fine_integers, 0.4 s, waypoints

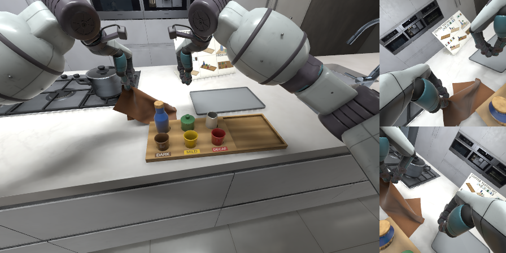R 795 12 1104, 0 -1 -100, 93 37 0, 0, tips 20 51 153, 30 65 154, 6 64 154. L 756 229 1108, 0 0 -100, -100 4 0, 0, tips 21 -46 154, 33 -61 155, 6 -59 154. Base. Head 0 42. Camera 231 0 1361, 74 0 -67, 0 -100 0
79470,1165,110445,17648,25905,-61,0,1990,5147,15286,3012,6524,15444,563,6370,15397,75570,22931,110752,-21747,22612,10,0,2113,-4592,15369,3315,-6132,15466,613,-5911,15363,0,0,0,-20,7316

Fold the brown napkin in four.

79506,1165,110369,17684,25964,-82,0,2091,5482,15209,2967,6288,15387,569,6311,15366,75623,22900,110747,-21724,22593,-33,0,2472,-7687,14105,2805,-4239,14594,682,-5121,14944,11,28,-2,-29,7313
